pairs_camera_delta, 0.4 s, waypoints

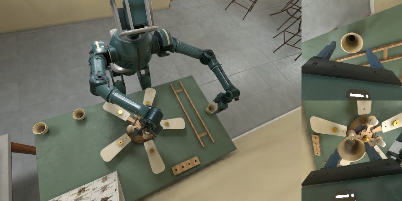R -10 154 743, -11 42 90, -74 -64 21, 74. L 483 45 1050, -10 42 90, -18 88 -43, 91. Base. Camera 1024, 11 -42 -90

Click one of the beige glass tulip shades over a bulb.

R: position x=-3 y=+13 z=+23 rotation rx=-0.6 ry=+0.4 rz=+0.3 grip=-10 | L: position x=+0 y=+0 z=+0 | base forward=+0 left=+0 turn_left=+0.0
